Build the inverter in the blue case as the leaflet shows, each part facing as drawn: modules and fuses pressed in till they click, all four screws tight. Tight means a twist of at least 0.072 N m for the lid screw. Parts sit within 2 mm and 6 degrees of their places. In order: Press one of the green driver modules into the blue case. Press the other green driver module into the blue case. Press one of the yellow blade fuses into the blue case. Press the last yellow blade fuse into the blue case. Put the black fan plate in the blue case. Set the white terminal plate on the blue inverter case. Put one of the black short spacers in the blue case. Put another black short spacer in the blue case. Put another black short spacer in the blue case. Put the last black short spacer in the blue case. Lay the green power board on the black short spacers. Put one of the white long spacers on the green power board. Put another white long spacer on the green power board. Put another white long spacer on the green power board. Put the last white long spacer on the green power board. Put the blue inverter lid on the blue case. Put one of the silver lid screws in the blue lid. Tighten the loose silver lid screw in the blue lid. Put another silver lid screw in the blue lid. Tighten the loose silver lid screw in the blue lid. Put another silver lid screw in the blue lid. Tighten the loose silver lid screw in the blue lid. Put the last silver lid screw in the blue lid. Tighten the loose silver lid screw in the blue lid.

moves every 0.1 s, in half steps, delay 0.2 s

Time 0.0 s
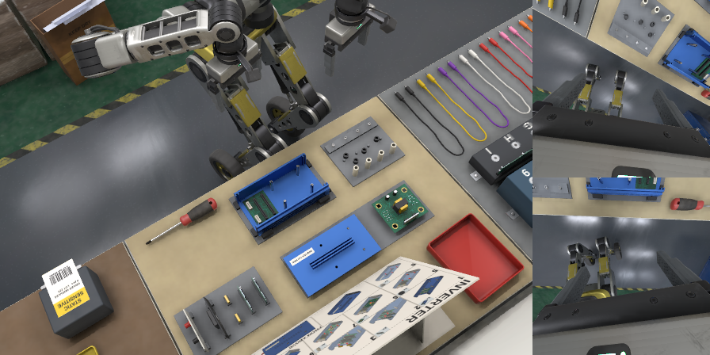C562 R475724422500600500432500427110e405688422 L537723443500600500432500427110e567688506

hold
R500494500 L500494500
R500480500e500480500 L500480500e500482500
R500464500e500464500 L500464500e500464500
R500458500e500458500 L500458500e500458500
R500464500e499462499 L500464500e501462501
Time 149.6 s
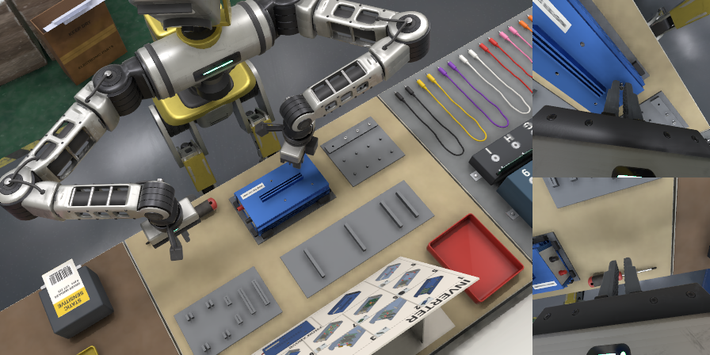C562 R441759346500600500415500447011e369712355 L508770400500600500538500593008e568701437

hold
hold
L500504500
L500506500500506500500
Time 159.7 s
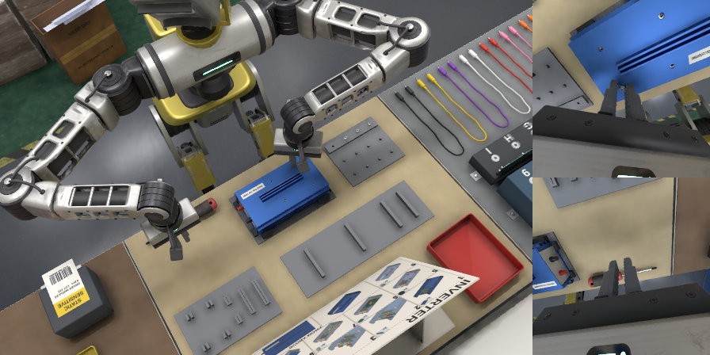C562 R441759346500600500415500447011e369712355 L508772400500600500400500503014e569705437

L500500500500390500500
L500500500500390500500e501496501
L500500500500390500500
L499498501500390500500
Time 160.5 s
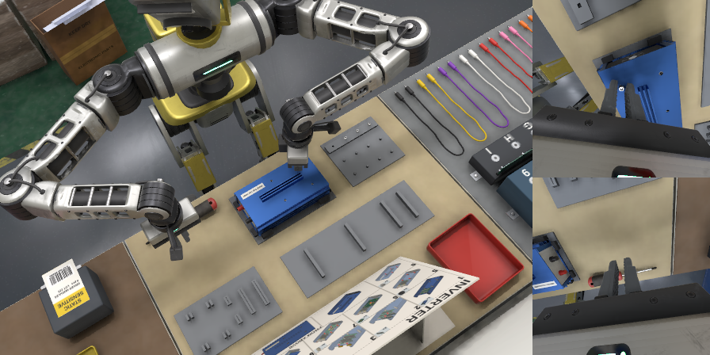C562 R441759346500600500415500447011e369712355 L508772400500600500507500400014e569704437

L500500500500390500500e496492498
L500500500500390500500
L500500500500390500500
L500500500500390500500
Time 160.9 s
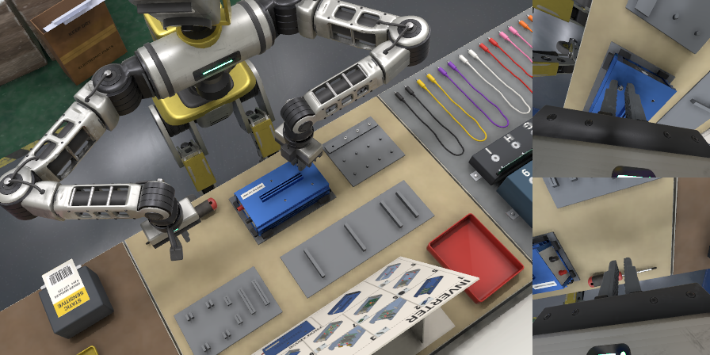C562 R441759346500600500415500447011e369712355 L508772400500600500579500438014e569703437

L500500500501390499500
L500500500501390501500e496492498
L500500500500390500500
L500498500500390500500
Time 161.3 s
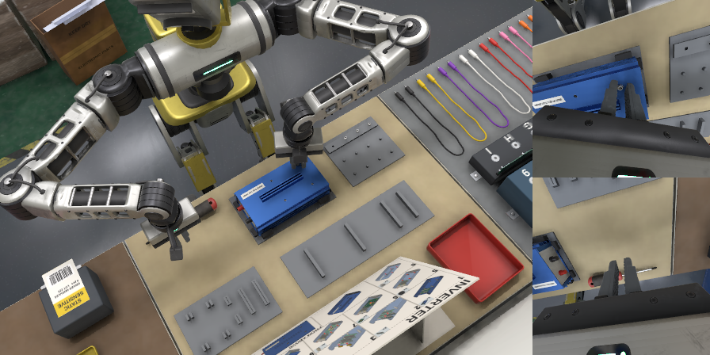C562 R441759346500600500415500447011e369712355 L508772400500600500599500517014e569703437

L500500500500390500500
L500500500500414500500
L500500500500460500500
hold
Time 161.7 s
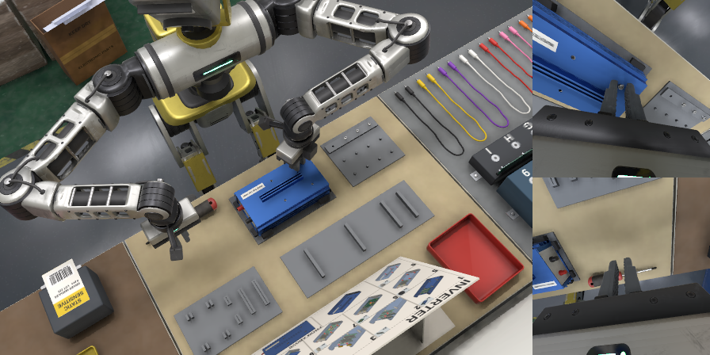C562 R441759346500600500415500447011e369712355 L508772400500600500553500585014e568702437

hold
L500500500500500500486
hold
hold
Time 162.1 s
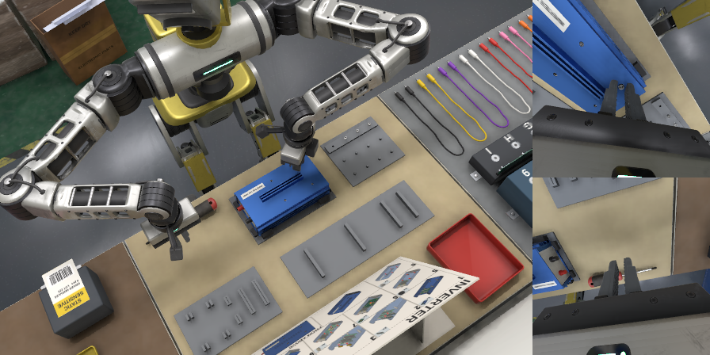C562 R441759346500600500415500447011e369712355 L508772400500600500537500593014e568702437

hold
L500500500500524500500
L500500500500570500500e500498500
L500500500500600500500
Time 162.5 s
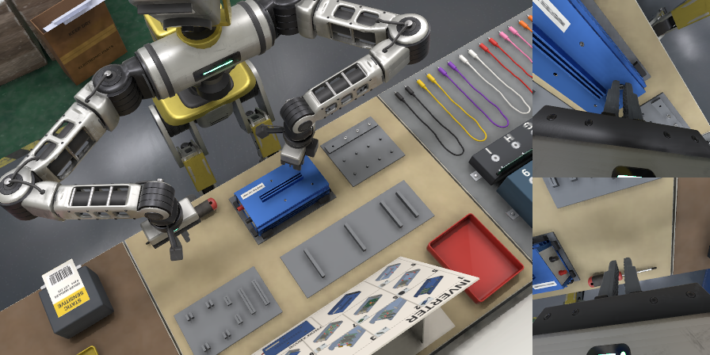C562 R441759346500600500415500447011e369712355 L508772400500600500537500593008e568702437

L500500503500608500500
L500500503500610500500
L501500501500610500500e501500501
L501500501500610500500
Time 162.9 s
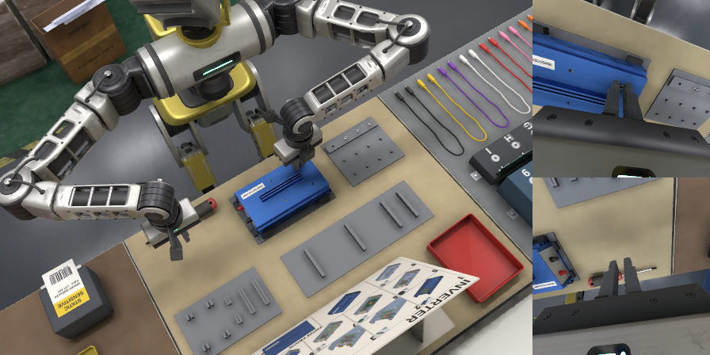C562 R441759346500600500415500447011e369712355 L508772400500600500580500560008e569703437

L503500503499610499500
L503500503499610499500e501498501
L503500503500610497500
L504500502500610497500
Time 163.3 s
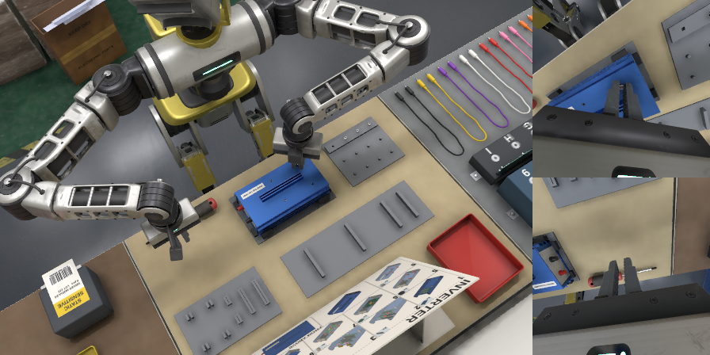C562 R440759346500600500415500447011e369712355 L508772400499600499595501470008e569704437

L504500502501610499500
L504500502501610499500
L506500500499610499500e499498501
L506500500499610499500
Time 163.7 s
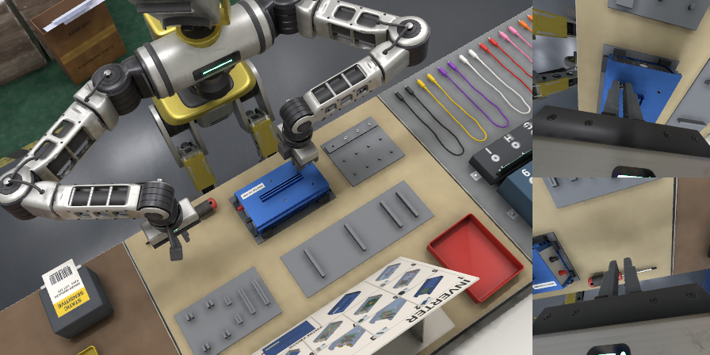C562 R440759346500600500415500447011e369712355 L507772400499600500542500409008e569704437

L506500500499610499500
L506500500499610499500
L504500499499610499500e500496500
L504500499499610499500
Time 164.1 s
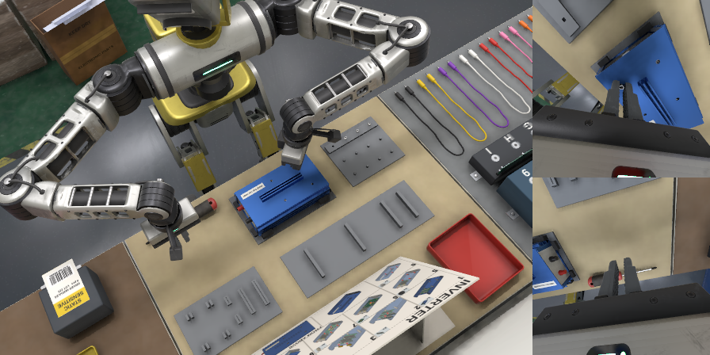C562 R440759346500600500415500447011e369712355 L507772400499600500460500408008e569705437

L504500499499610499500
L504500499499608499500
L503500497499608499500e499498499
L503500497499586499500
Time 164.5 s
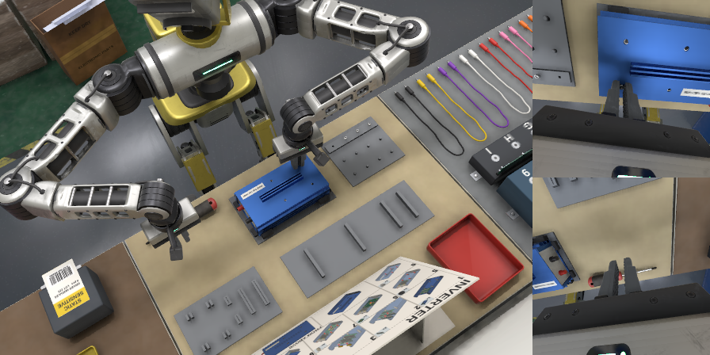C562 R441759346500600500415500447011e369712355 L508772400499600501405499468008e569705437

L503500497499542499500
hold
hold
L503500497499498499515
